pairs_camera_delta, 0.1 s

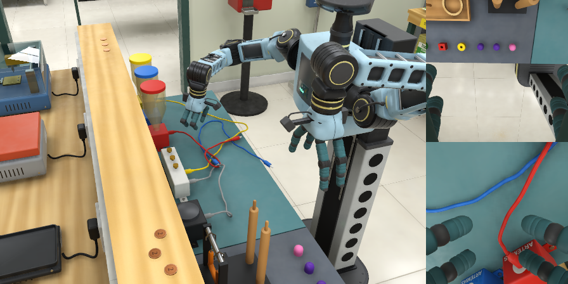R -70 -61 1515, -12 79 60, -39 52 -76, 39, tips 19 -27 112, 19 28 112, -19 28 112, -19 -28 112. L 214 44 854, -1 82 57, -32 -55 78, 112, tips 19 66 131, 19 -66 131, -19 -66 131, -19 66 131. Base. Camera 1690, 1 -82 -57

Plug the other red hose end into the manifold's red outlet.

R: position x=+34 y=+5 z=-10 rotation rx=-1.3 ry=+23.9 rz=+14.7 grip=-1 thumb thumb_x=+0 thumb_y=+0 thumb_z=+0 index index_x=+0 index_y=+0 index_z=+0 ring ring_x=+0 ring_y=+0 ring_z=+0 | L: position x=+0 y=+0 z=+0 | base forward=+0 left=+0 turn_left=+0.0
